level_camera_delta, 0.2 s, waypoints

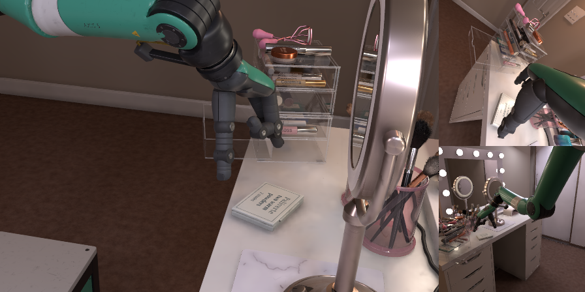R 69 384 752, 18 97 -13, 63 -1 77, 85, tips 21 -14 152, 22 129 153, 8 54 93. Camera 469, 2 45 90, 100 -5 0

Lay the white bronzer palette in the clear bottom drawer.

R520501482497494498499t500500500i500500500m500500500
